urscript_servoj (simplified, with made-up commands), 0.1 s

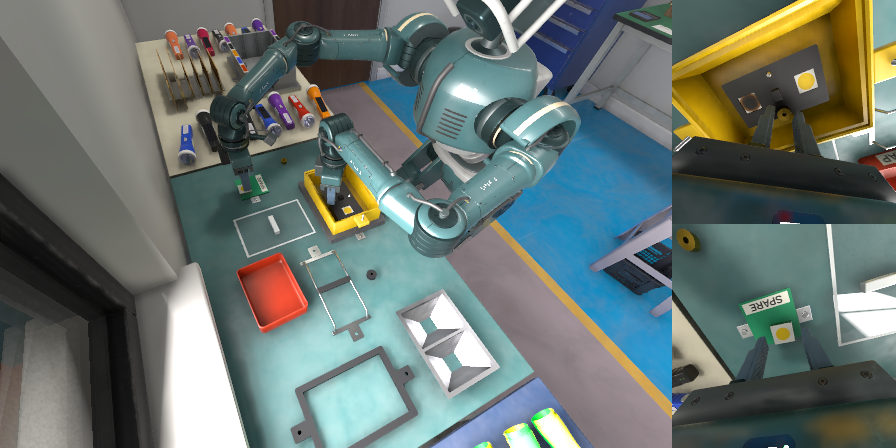R joints 95 18 -103 58 -80 83 -138, 597 -142 53, 0 -1 -100, 7 100 -1, 47. L joints 84 17 -86 101 85 -94 49, 402 4 50, 0 1 -100, 57 82 1, 26. Torso joints 249. Base. Camera 677 506 690, -30 -52 -80, -90 44 5
right: servoj([1.6561, 0.3206, -1.8012, 1.0059, -1.4021, 1.4456, -2.4059])
right: rq_move(146)
left: servoj([1.4655, 0.2899, -1.5035, 1.7638, 1.4756, -1.6333, 0.8591])
left: rq_move(195)
set_torso([0.249])
set_base([0.000, 0.000, 0.0000])

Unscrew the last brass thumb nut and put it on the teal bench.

right: servoj([1.6613, 0.3207, -1.7994, 1.0063, -1.4000, 1.4510, -2.4060])
left: servoj([1.4944, 0.2930, -1.5234, 1.7680, 1.4981, -1.6145, 0.4007])
set_torso([0.246])
